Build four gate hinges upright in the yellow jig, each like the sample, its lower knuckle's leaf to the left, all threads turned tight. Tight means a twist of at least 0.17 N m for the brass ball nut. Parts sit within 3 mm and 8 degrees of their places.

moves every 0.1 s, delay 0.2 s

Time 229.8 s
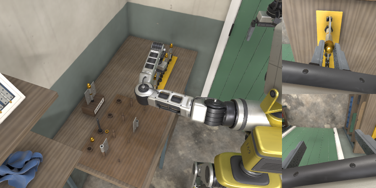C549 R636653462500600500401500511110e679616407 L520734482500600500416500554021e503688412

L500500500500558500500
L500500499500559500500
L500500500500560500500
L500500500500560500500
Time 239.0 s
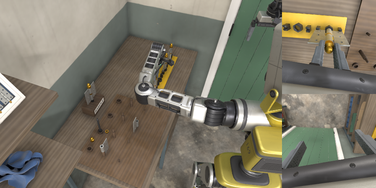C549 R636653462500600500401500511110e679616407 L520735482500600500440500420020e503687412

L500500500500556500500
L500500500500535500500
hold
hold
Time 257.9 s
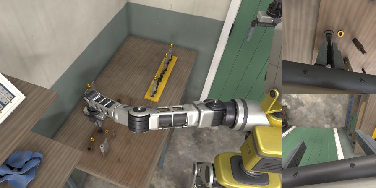C549 R636653462500600500401500511110e679616407 L444749411500600501592500461009e497673367

L522467525
L532472536e501494500
L538480543e499500506
L540484546e497503513
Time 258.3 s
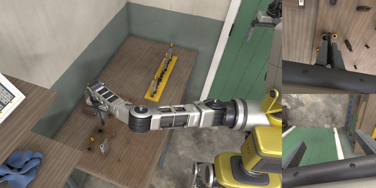C549 R636653462500600500401500511110e679616407 L450737418500600501592500461009e498669365

L540484546
L541484546500499500500
L541483546
L541483546
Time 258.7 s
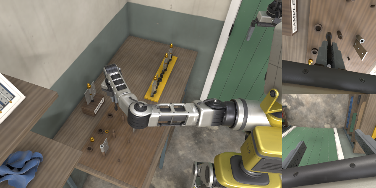C549 R636653462500600500401500511110e679616407 L467729437500600500592500461009e497670370

L540484545
L540484546
L541484546
L541484546
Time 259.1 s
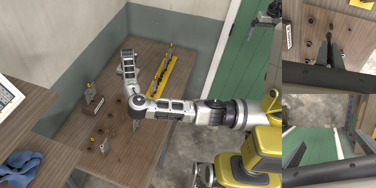C549 R636653462500600500401500511110e679616407 L485722457500600500592501462009e496674384

L540483546500499500500
L540483546e519507554
L541484546e524502551
L541484546500500500500e528495549
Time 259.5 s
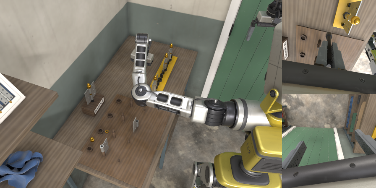C549 R636653462500600500401500511110e679616407 L503715477500600500593500463009e500682405

L541488545e530487546
L539500544e531488540
L536516541
L526538530
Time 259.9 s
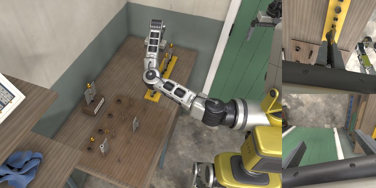C549 R636653462500600500401500511110e679616407 L521709497500600500593500463009e512680427

L514553518501500500500
L505558507
L501553501
L499539499
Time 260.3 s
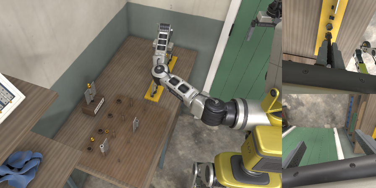C549 R636653462500600500401500511110e680615407 L530726508500600500593500463009e523683437

L499524499
L499511500
hold
L500500500
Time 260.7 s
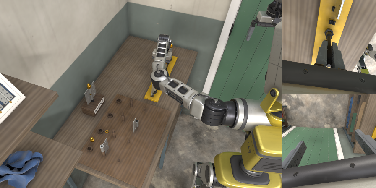C549 R636653462500600500401500511110e680615407 L530741508500600500593500463009e522690436

hold
L500500499
L501502498500501500500
L501505498500502500500
L500508499
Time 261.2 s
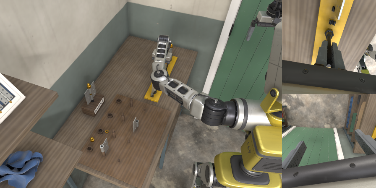C549 R636653462500600500401500511110e680615407 L530742508500600500593500463009e522690436

L500511499
L500514500
L500514500
L500509500
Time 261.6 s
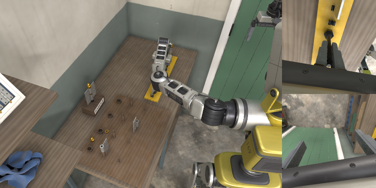C549 R636653462500600500401500511110e680615407 L531746507500600501592500461009e522692435

hold
hold
hold
L500500500
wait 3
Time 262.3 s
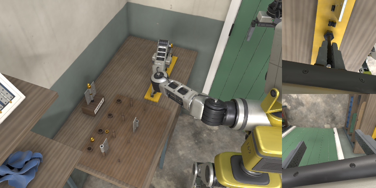C549 R636653462500600500401500511110e680615407 L531748507500600500592500461009e522693435

L500500500500500500517
hold
hold
hold
hold
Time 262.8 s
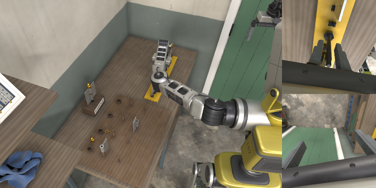C549 R636653462500600500401500511110e680615407 L531748507500600500592500461026e522693435

hold
L500489500
L500476500
L500461500
L499452497500500500518
L494453484
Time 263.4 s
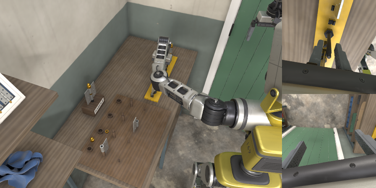C549 R636653462500600500401500511110e680615407 L531741507500600500592500461026e522691435

L487462469
L480480454
L477497444
L476505440
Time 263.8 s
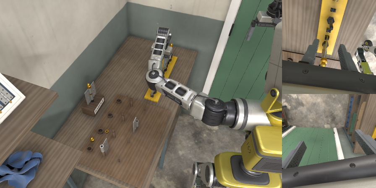C549 R636653462500600500401500511110e680615407 L527723498500600501592501461044e516685431

L476506440
L475505440499499499500
L475505439
L476506439
